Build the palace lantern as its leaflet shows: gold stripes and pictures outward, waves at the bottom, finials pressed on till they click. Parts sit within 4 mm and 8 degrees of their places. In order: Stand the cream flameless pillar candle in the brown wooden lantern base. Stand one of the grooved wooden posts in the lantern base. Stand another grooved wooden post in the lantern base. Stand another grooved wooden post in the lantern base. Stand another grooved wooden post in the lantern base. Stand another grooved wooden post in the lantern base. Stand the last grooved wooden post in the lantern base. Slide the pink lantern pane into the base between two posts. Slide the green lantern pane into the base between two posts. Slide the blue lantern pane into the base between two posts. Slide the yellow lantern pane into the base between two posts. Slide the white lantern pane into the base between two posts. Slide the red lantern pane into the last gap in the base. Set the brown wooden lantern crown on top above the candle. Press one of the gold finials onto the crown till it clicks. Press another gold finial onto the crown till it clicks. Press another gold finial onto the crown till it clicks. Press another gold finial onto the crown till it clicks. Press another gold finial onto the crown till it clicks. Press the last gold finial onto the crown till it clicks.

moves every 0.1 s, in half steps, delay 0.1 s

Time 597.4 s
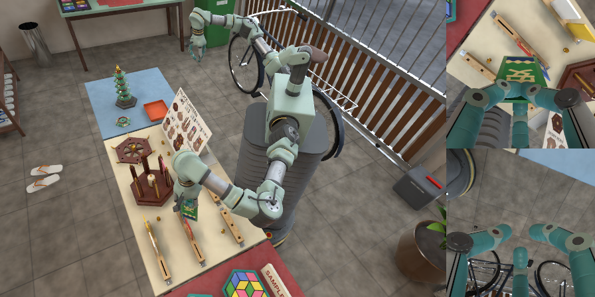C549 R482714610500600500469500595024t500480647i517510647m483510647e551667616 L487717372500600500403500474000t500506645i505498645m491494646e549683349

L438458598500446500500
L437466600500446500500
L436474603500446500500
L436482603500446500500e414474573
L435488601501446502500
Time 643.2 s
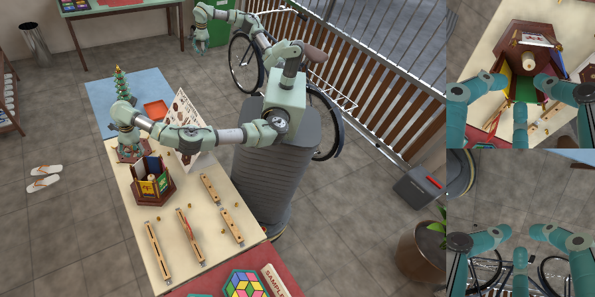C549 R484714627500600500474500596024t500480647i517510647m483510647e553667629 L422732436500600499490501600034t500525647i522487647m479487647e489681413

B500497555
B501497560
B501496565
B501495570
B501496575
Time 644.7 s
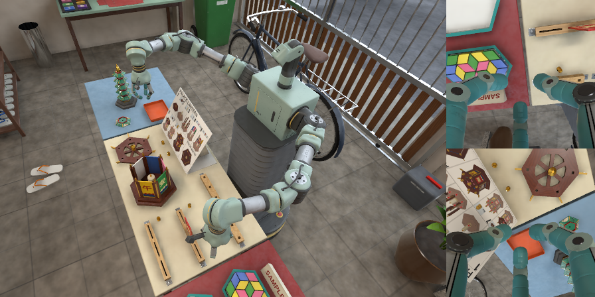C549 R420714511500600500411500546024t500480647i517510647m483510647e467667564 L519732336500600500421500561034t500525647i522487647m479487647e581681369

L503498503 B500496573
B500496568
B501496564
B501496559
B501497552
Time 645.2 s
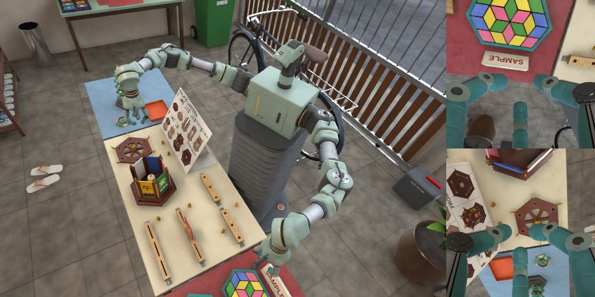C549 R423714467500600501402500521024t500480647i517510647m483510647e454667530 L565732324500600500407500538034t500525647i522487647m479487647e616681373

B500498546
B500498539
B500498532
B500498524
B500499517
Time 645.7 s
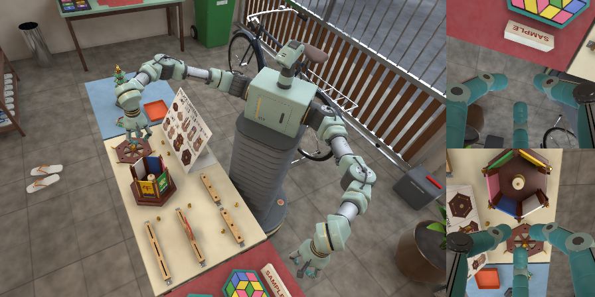C549 R430714441500600501400500505024t500480647i517510647m483510647e450667508 L593732323500600500402500522034t500525647i522487647m479487647e636681380

B500499509
hold
hold
hold
hold
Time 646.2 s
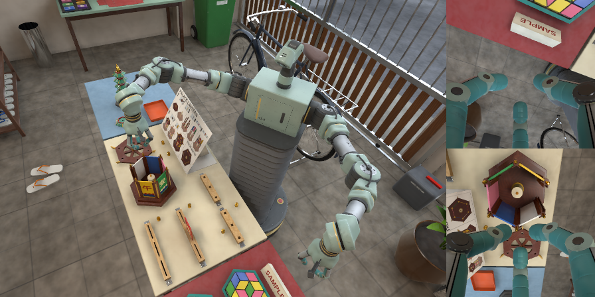C549 R432714436500600500400500502024t500480647i517510647m483510647e450667504 L598732323500600500402500519034t500525647i522487647m479487647e639681381

hold
R507488497500516500500
R512480491500530500500
R517478483500540500500
R525482476500542500500
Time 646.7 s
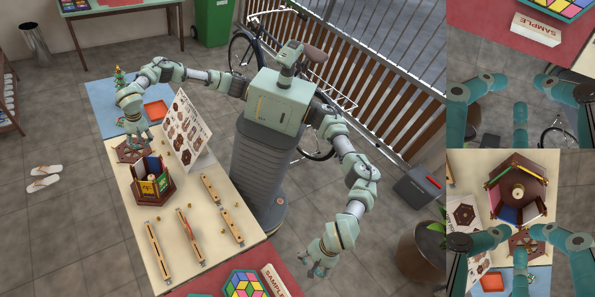C549 R432713436500600500401500510024t500480647i517510647m483510647e450666503 L598732323500600500402500519034t500525647i522487647m479487647e639681381

R545490455500544500500
R565496433498544501500
R577508416500544500500
R580516412500544500500
R580524412500544500500
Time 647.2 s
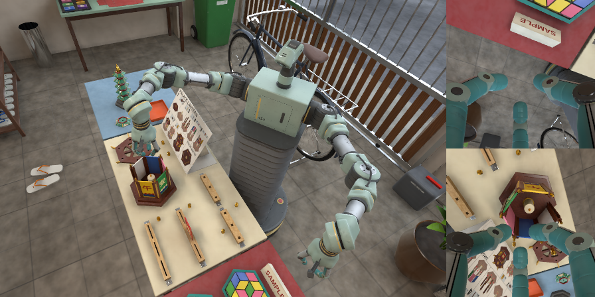C549 R444712422500600500411500546024t500480647i517510647m483510647e453665493 L598732323500600500402500519034t500525647i522487647m479487647e639681381

R579530415498544501500
R578538418498542501500
R576544418498542501500
R575550421498544501500
R571556422498544501500
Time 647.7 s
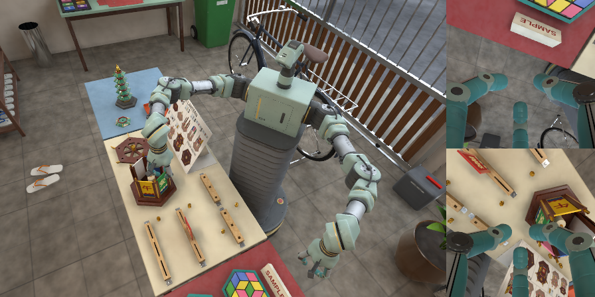C549 R461720402500600500431500573024t500480647i517510647m483510647e461670474 L599732323500600500402500519034t500525647i522487647m479487647e639681381

R568562425500544500500
R566570431500544500500
R562576436498544501500
R555584441498542501500e557574434
R547592448498542501500e557576440
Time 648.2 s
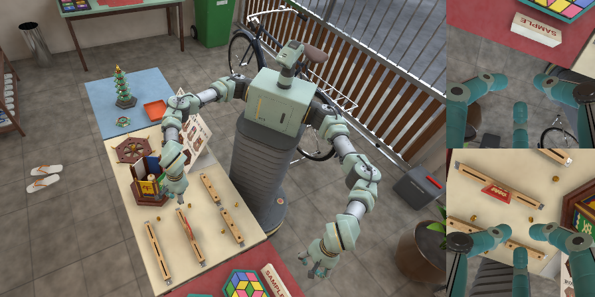C549 R476736385500600501461499592024t500480647i517510647m483510647e472680457 L599732323500600500402500519034t500525647i522487647m479487647e639681381

R542602457498544501500
R533606468498544501500
R524606478498542501500
R514592491498536501500
R506572498498528501500
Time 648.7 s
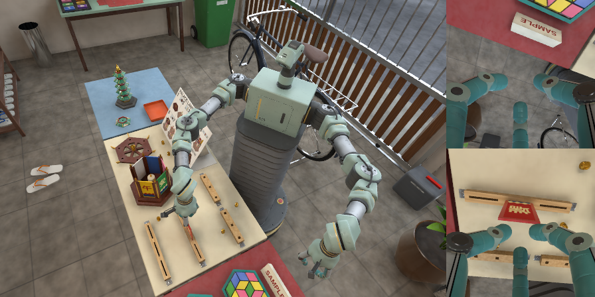C549 R484760375500600501493499600024t500480647i517510647m483510647e482697447 L599732323500600500402500519034t500525647i522487647m479487647e639681381

R501540504498516501500
R500516504
hold
hold
hold
hold
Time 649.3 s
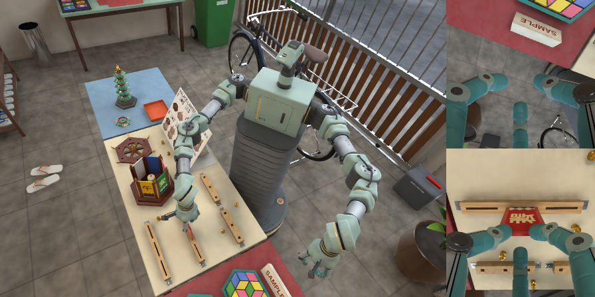C549 R484767375500600500503500600024t500480647i517510647m483510647e484703446 L599732323500600500402500519034t500525647i522487647m479487647e639681381

hold
R499498509
hold
hold
hold
R500514504
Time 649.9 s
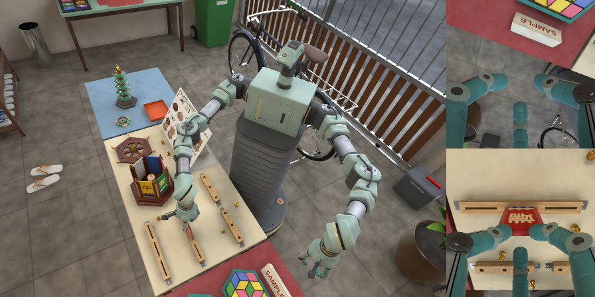C549 R484768375499600500503500600024t500480647i517510647m483510647e483703446 L599732323500600500402500519034t500525647i522487647m479487647e639681381

R498530505t500505500i496498500m504498500
R498538507m505498500
R500532506t500506500i495497500m505497500
Rt500506500i495497500m505497500
R501506504t500505500i495497500m505497500
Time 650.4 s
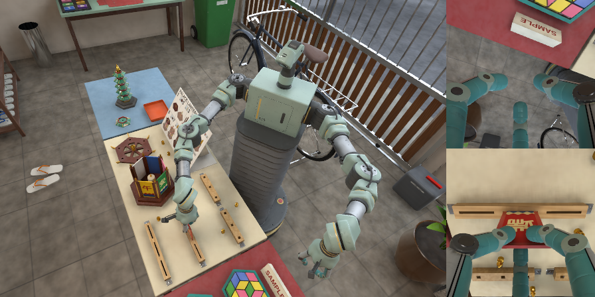C549 R484774376500600500503500600014t500485647i513508647m487507647e484707446 L599732323500600500402500519034t500525647i522487647m479487647e639681381

R500498504t500506500i495497500m505497500
Rt500504500i495497500m501499500
Rt500500499i495497499
Rt500501499i496498499m503498498
Rt500512494i488494492m516491491
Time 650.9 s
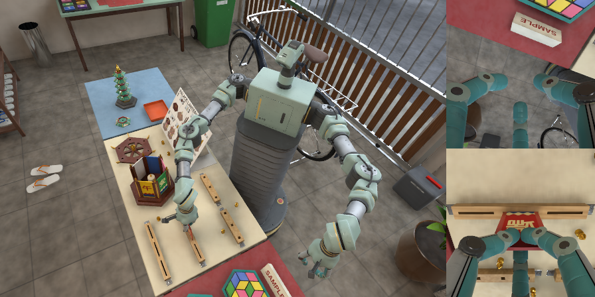C549 R484775375500600500503500600005t500490647i508504647m489506648e484707446 L599732323500600500402500519034t500525647i522487647m479487647e639681381

Rt500521488i477488482m527485480
Rt500527483i470484473m534481471
Rt500524483m533480471
Rt500523484m532480472
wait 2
R500462504
R498426505
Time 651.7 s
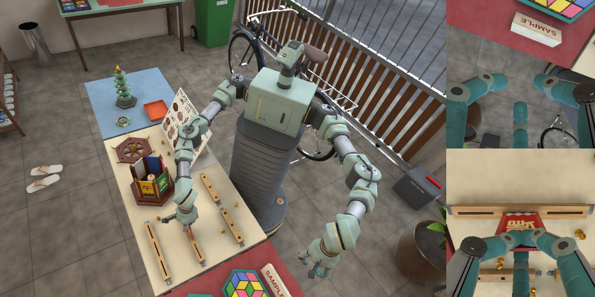C549 R484775376500600500503500600000t500494645i505502645m491506647e484707446 L599732323500600500402500519034t500525647i522487647m479487647e639681381

R493390509
R488378515
R479372523
R469374531
R457380539
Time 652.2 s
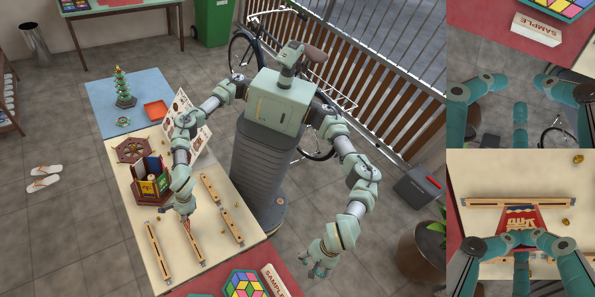C549 R482753377499600500503500600000t500494645i506502645m492506647e479694448 L599732323500600500402500519034t500525647i522487647m479487647e639681381

R447386546
R437394553e472444534
R431402560
R424412565501502497500
R417418569
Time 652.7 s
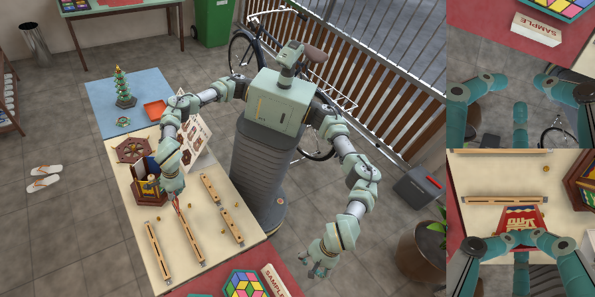C549 R470728387500600500503500600000t500494645i506502645m492506647e471679458 L599732323500600500402500519034t500525647i522487647m479487647e639682381

R414428573
R411436576
R407444577
R404452581
R402462581
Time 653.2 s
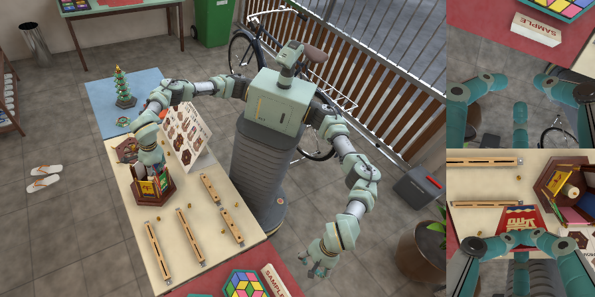C549 R450712403501600500504500600000t500494645i506502645m492506647e463668471 L599732323500600500402500519034t500525647i522487647m479487647e639681381

R401472584
R401486584
R403498583
R416514572
R432526559
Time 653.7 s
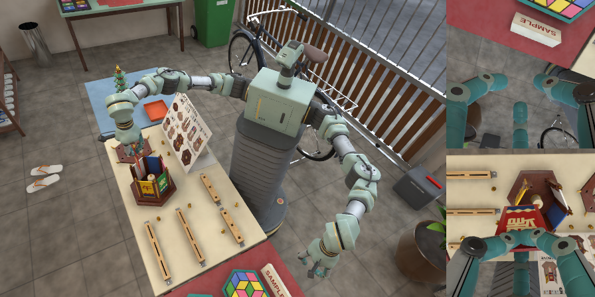C549 R427708421501600500503500600000t500494645i506502645m492506647e457665483 L598732323500600500402500519034t500525647i522487647m479487647e639682381

R455536540
R473542525
R490548512
R500552506
R504538505
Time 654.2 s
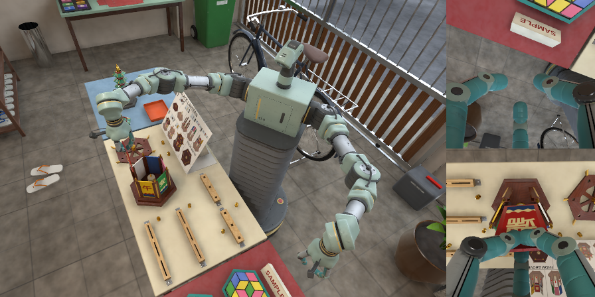C549 R416716429501600500503500600000t500494645i506502645m492506647e453670489 L598732323500600500402500519034t500525647i522487647m479487647e639682381

hold
hold
hold
hold
hold
R504498500
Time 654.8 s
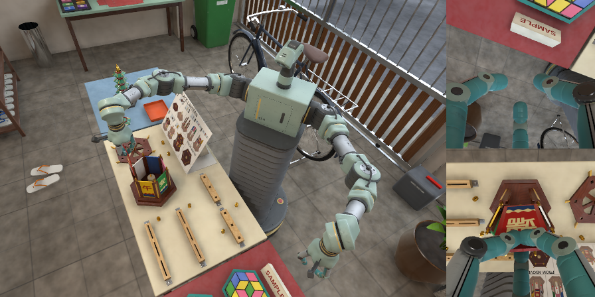C549 R416721430501600500504500600000t500494645i506502645m492506647e452673490 L598732323500600500402500519034t500525647i522487647m479487647e639682381

hold
hold
hold
R507500502500506500500
R508506504500512500500
R508514504
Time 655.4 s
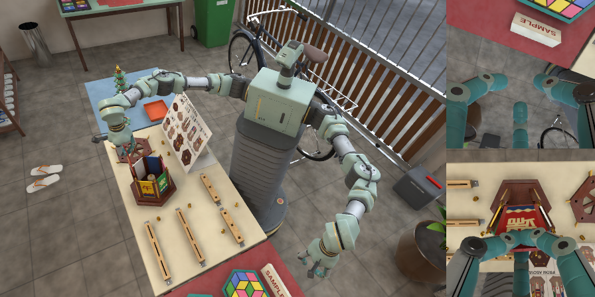C549 R417721429501600500504500600000t500494645i506502645m492506647e452673490 L598732323500600500402500519034t500525647i522487647m479487647e639682381

R506522504
R503526503
R503528503
R503528501
R503524501
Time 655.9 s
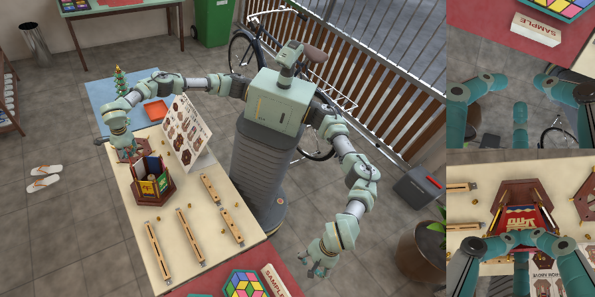C549 R417727429501600500509500600000t500494645i506502645m492506647e450676492 L598732323500600500402500519034t500525647i522487647m479487647e639682381

R503516501
R503506503
hold
hold
hold
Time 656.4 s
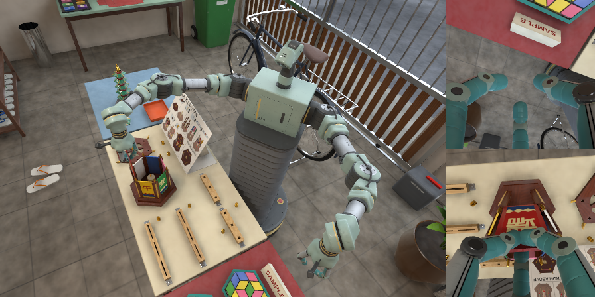C549 R417731429501600500509500600000t500494645i506502645m492506647e450679492 L598732323500600500402500519034t500525647i522487647m479487647e639682381

R503522501
R502550499502502499500e501538485
R500584500e497560486
R500600500e496566484
R501606502
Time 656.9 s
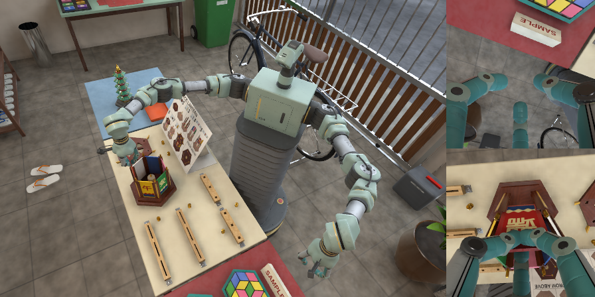C549 R417741429501600501510499600000t500494645i506502645m492506647e449684491 L599732323500600500402500519034t500525647i522487647m479487647e639682381

R501602504
R503582503
R503562503
R503540501
R503524501
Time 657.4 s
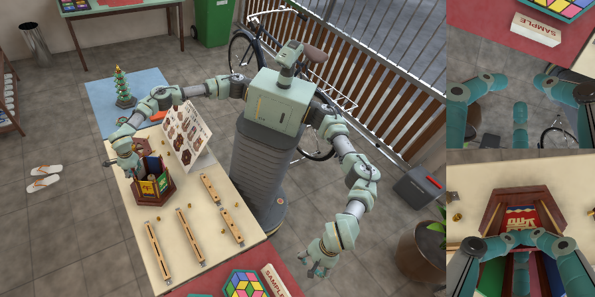C549 R417761429501600501510499600000t500494645i506502645m492506647e448696492 L598732323500600500402500519034t500525647i522487647m479487647e639681381

R503510501
R503502503
hold
hold
hold
Rt500518489i477488482m525484481
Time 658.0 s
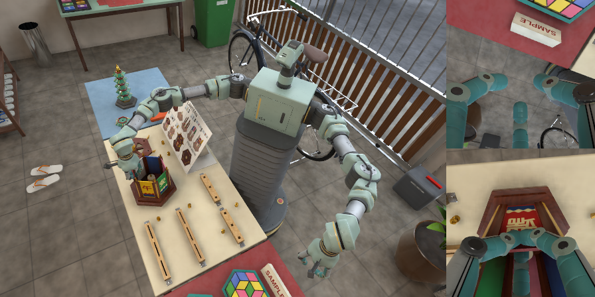C549 R417763429501600501510499600000t500494645i506502645m492506647e449698491 L598732323500600500402500519034t500525647i522487647m479487647e639681381

R503496501t500506497i492495495m509494495
Rt500499500i501500500m499500500
Rt500498500i502501500m498501500
Rt500497499i502502499m498501499
Rt500496499i503502499m497501499
Rt500492500i508505500m493503499
Rt500492501i508506501
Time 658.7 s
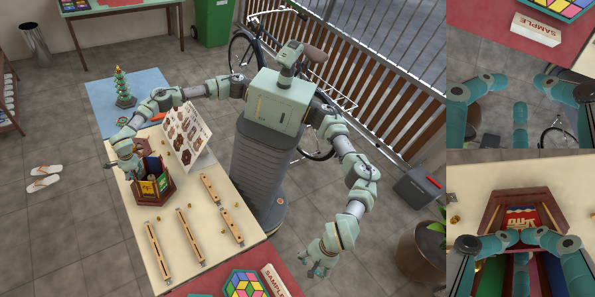C549 R417763429501600501510499600008t500489645i509504645m488508647e449698491 L598732323500600500402500519034t500525647i522487647m479487647e639681381

Rm496501500
R501488504i503503501
R501462504
R501436504t500494500i505503500m496502500
R501428508t500489500i509505500m492505500
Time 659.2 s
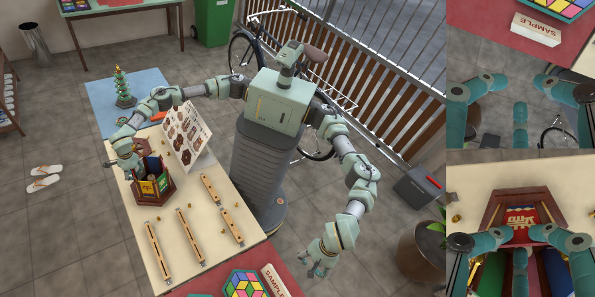C549 R417760429501600501510499600022t500482646i516509646m483510646e449697492 L598732323500600500402500519034t500525647i522487647m479487647e639681381

R499436515
R495450527
R488460543
R479468570
R471472594
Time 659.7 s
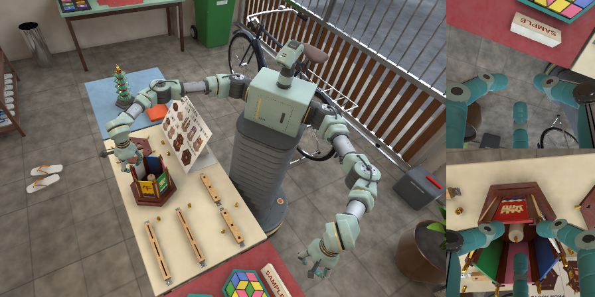C549 R415748434501600501510499600042t500471646i525514646m475514646e447690496 L599732323500600500402500519034t500525647i522487647m479487647e639681381

R467484613
R465496618
R464508620
R465518618
R466526615
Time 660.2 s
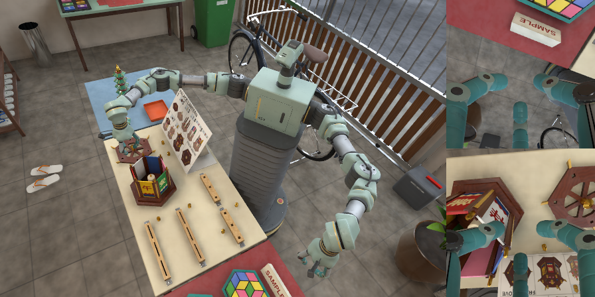C549 R407747459501600501510499600042t500471646i525514646m475514646e444689517 L598732324500600500402500519034t500525647i522487647m479487647e639681381

R467536613
R467544611500500500500
R469554606
R471562600
R473572593
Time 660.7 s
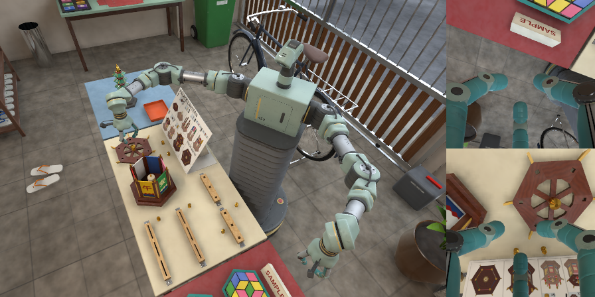C549 R399757484501600501510499600042t500471646i525514646m475514646e445693536 L598732324500600500402500519034t500525647i522487647m479487647e639682381

R476582584
R480592572
R487602556
R491602540
R496590523499500503500
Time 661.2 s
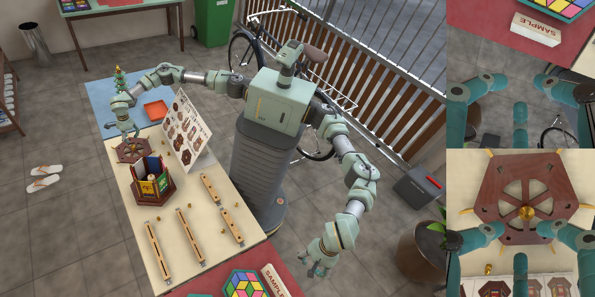C549 R394778501501600501510499600042t500471646i525514646m475514646e446699543 L598732324500600500402500519034t500525647i522487647m479487647e639682381

R500570511
R502538506
R503514501
hold
R504496500
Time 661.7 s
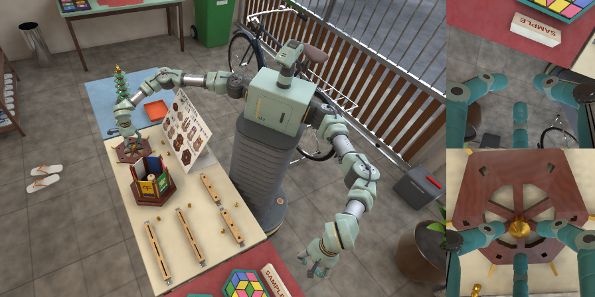C549 R393790503500600501510499600042t500471646i525514646m475514646e446703541 L598732324500600500402500519034t500525647i522487647m479487647e639682381

hold
hold
R504518500
R504538500t500504500i497499500m503498500
R506548500t500511500i490495500m510494500
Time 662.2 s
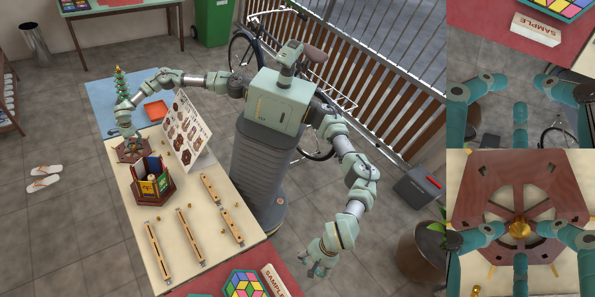C549 R393791503500600500510500600042t500471646i525514646m475514646e446704540 L598732324500600500402500519034t500525647i522487647m479487647e639682381

R504540500t500511500
R504524499t500512500i490494500m510494500
R503508501t500503500i497498500m503499500
Rt500506497i491495496m509495496
Rt500515491i480488487m521488486
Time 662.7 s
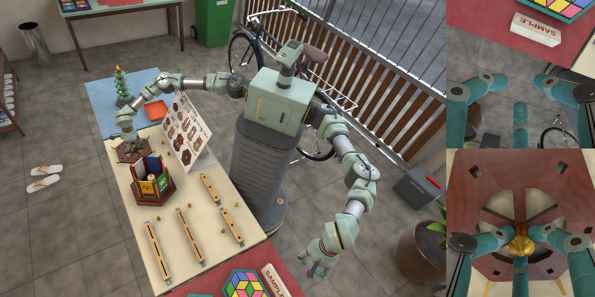C549 R393799503500600500510499600020t500483647i516509647m484509647e446708537 L598732324500600500402500519034t500525647i522487647m479487647e639682381

Rt500524485i471483477m530483476
Ri471483477
Rm529484478
R504492499i472484479
R503490497
hold
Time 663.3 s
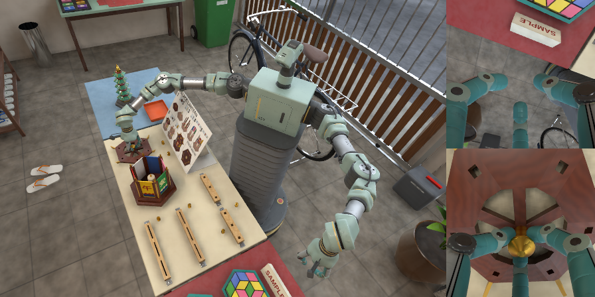C549 R393800503500600501510499600015t500485645i514508645m486508645e446708537 L598732324500600500402500519034t500525647i522487647m479487647e639682381

hold
hold
R503464501
R503430501
R503396503
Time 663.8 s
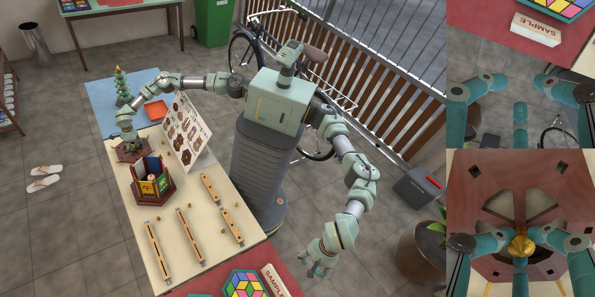C549 R393797502500600501509499600015t500485645i514508645m486508645e446707537 L598732323500600500402500519034t500525647i522487647m479487647e639682381

R503380503
R503372501500498500500
R504370499
R510372488
R519378476
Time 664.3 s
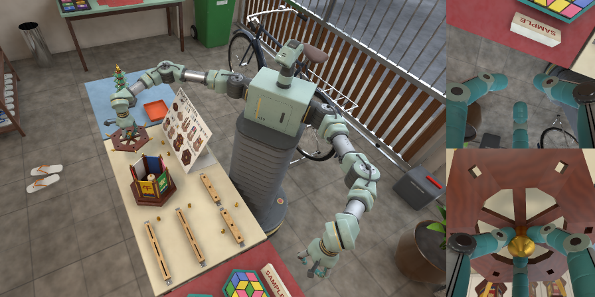C549 R394770502500600500509500600015t500485645i514508645m486508645e447698546 L598732324500600500402500519034t500525647i522487647m479487647e639682381

R530386459
R539394445
R549404431
R554414422e490474457
R558428414500498500500e489476447
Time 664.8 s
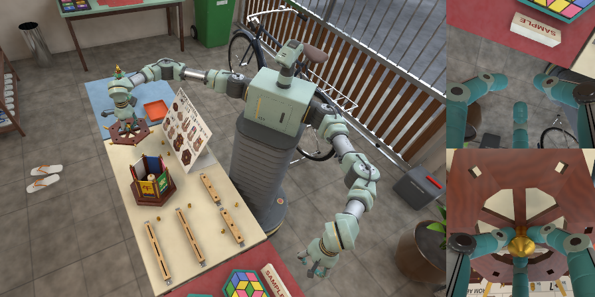C549 R401747491500600500509500600015t500485645i514508645m486508645e447693545 L598732324500600500402500519034t500525647i522487647m479487647e639682381

R560438409e488476440
R565450405e491476437
R566454403e491480429
R567464400e494482426
R569472399t500522487i471483478e495484417
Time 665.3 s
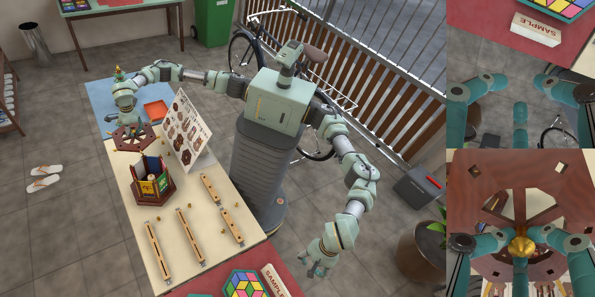C549 R414735470500600500508500600015t500485645i514508645m486508645e445688534 L598732324501600500402501519034t500525647i522487647m479487647e639682381

R571486399
R571494399
R567508405
R558518414498498501500
R545528436
